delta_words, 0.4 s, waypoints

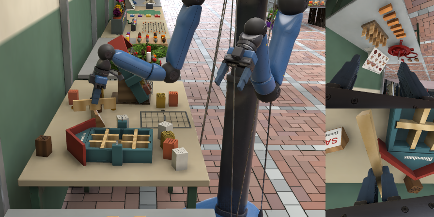R -289 619 1666, -25 96 -7, 28 0 -96, 13. L 227 391 1243, -43 71 -56, 79 0 -61, 72. Base. Camera 797, 1 36 93, 100 -2 0

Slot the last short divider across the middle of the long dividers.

R right 70 down 1 near 79 ccw 43 close 13 L right 0 tipaway 0 B500500500
